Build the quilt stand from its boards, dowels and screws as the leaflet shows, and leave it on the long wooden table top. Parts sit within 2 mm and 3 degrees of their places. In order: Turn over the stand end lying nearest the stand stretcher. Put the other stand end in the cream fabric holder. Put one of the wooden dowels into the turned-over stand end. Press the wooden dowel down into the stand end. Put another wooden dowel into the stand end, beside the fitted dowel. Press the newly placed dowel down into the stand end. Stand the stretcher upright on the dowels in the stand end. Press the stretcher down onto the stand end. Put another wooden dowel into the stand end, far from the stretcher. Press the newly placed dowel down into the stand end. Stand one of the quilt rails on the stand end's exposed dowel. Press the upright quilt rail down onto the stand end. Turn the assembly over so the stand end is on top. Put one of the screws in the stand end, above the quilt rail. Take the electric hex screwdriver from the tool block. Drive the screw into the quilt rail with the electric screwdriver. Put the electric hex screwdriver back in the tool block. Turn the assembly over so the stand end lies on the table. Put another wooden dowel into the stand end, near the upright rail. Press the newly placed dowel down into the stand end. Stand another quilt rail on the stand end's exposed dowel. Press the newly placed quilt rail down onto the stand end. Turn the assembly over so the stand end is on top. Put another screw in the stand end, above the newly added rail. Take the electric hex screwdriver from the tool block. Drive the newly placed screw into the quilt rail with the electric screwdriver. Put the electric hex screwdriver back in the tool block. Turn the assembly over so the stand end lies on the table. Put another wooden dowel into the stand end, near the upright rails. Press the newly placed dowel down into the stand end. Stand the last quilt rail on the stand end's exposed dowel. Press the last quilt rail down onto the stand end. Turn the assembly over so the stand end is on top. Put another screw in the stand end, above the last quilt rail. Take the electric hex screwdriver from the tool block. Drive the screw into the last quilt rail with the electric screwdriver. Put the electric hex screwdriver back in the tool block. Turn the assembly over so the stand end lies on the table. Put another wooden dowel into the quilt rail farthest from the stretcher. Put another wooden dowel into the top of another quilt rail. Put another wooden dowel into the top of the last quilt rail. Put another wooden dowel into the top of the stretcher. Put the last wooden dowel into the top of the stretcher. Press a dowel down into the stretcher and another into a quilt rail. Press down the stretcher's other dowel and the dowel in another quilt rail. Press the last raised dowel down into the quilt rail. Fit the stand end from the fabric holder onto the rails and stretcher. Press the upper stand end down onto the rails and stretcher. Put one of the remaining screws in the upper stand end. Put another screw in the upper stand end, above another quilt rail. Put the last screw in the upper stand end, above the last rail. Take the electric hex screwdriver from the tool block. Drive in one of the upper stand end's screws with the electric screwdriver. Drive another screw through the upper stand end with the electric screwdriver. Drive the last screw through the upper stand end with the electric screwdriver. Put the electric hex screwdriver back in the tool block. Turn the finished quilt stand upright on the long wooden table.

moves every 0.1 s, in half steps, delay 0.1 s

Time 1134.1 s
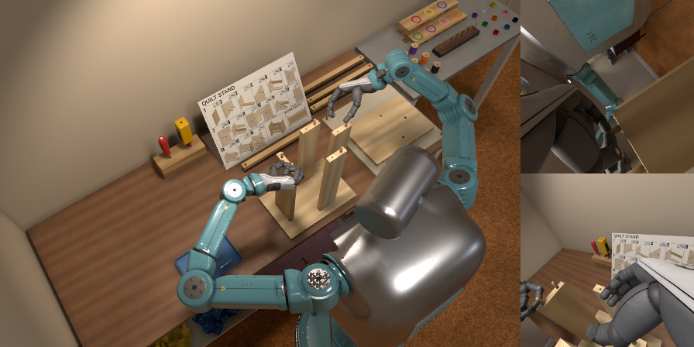C559 R559785472462558428426527561038t515520624i521574625m504573625e653796483 L524799439541518589409503541000t519462606i519446608m506455563e461793340

hold
hold
L500506502
L500510500
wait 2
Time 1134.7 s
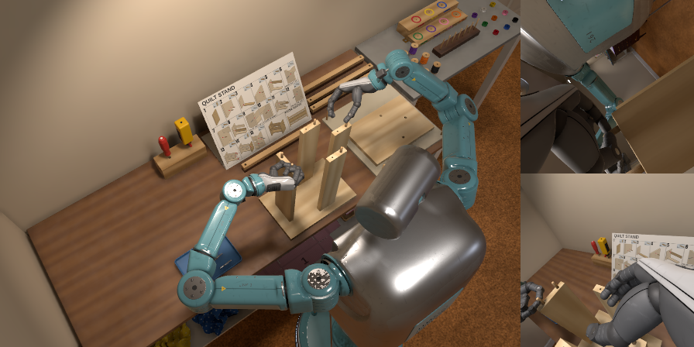C559 R559785472462558428426527561038t515520624i521574625m504573625e653796483 L524799439541518590409503541000t518462606i519446608m506455563e461793340

L500506502
hold
hold
L500500500500500500500
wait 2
